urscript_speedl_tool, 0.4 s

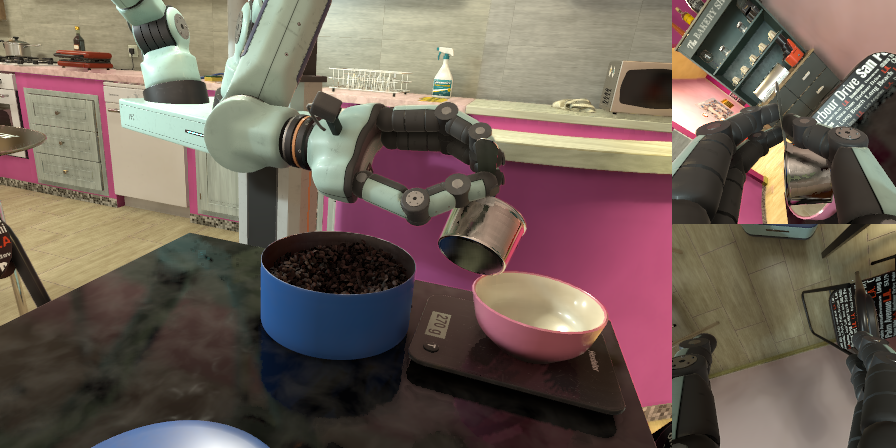R -672 97 745, 0 100 0, 74 0 -67, 152, tips 0 -92 177, 15 90 178, -15 90 178. L 141 96 432, 88 3 -47, -35 70 -62, 0, tips 0 8 176, 15 -11 177, -15 -9 178. Camera 1074, 2 33 94, 100 -6 0

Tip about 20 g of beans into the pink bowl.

speedl(in_tool([0.000, 0.000, 0.000, 0.00, 0.00, 0.00]), a=5) # right
rq_move(0) # right
set_thumb([0.000, 0.000, 0.000]) # right
set_index([0.000, 0.000, 0.000]) # right
set_middle([0.000, 0.000, 0.000]) # right
speedl(in_tool([-0.045, -0.027, 0.134, 0.05, -0.08, -0.55]), a=5) # left
rq_move(255) # left
set_thumb([0.000, 0.000, 0.000]) # left
set_index([0.000, 0.000, 0.000]) # left
set_middle([0.000, 0.000, 0.000]) # left
